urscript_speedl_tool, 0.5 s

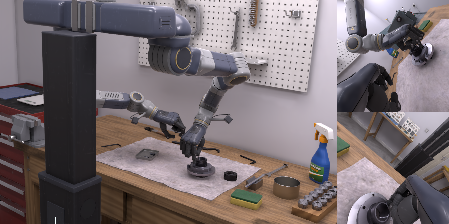R 125 612 1574, -4 100 -6, -55 -7 -83, 0, tips 21 44 81, 18 45 123, 6 44 75, -10 40 66, -22 39 60. L 68 575 1744, 49 86 13, -81 40 43, 9, tips 18 -30 106, 18 -64 108, 6 -44 74, -10 -40 66, -21 -39 60. Base. Camera 677, 1 26 97, 100 -4 0

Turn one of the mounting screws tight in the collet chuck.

speedl(in_tool([0.000, -0.004, 0.004, -0.01, -0.14, 2.07]), a=5) # right
rq_move(255) # right
set_thumb([0.000, 0.000, 0.000]) # right
set_index([0.000, 0.000, 0.000]) # right
set_middle([0.000, 0.000, 0.000]) # right
set_ring([0.000, 0.000, 0.000]) # right
set_little([0.000, 0.000, 0.000]) # right
speedl(in_tool([0.000, -0.001, 0.001, 0.00, 0.00, 0.00]), a=5) # left
rq_move(232) # left
set_thumb([0.000, 0.000, 0.000]) # left
set_index([0.000, 0.000, 0.000]) # left
set_middle([0.000, 0.000, 0.000]) # left
set_ring([0.000, 0.000, 0.000]) # left
set_little([0.000, 0.000, 0.000]) # left
set_base([0.000, 0.000, 0.000])
